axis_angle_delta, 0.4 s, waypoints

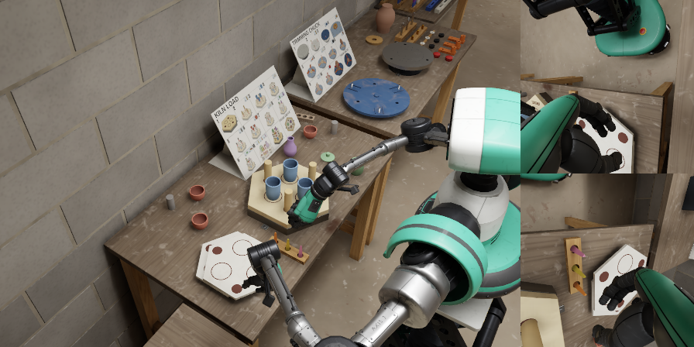R 479 -5 179, 75 -17 -64, -30 77 -56, 27, tips 15 26 124, 23 68 125, 6 68 125, -10 40 66, -22 39 60. L 412 315 215, 60 18 -78, 49 69 53, 28, tips 15 -25 125, 24 -68 125, 6 -68 125, -10 -40 66, -21 -39 59. Base. Camera -38 897 1322, 43 -59 -68, -82 -58 -1

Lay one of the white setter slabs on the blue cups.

right position: -1.3 3.5 -3.4; rotation: -0.45 -0.20 0.87 30.2; gripper: 2.7; thumb: 0.0 0.0 0.0; index: 0.0 0.0 0.1; middle: 0.0 0.0 0.0; ring: 0.0 0.0 0.0; little: 0.0 0.0 0.0
left position: 0.8 -2.6 -5.5; rotation: 0.38 -0.33 -0.87 30.3; gripper: 2.7; thumb: 0.0 -0.1 0.0; index: 0.0 0.0 0.0; middle: 0.0 0.0 0.0; ring: 0.0 0.0 0.0; little: 0.1 0.0 -0.1
base: 0.0 0.0 0.0
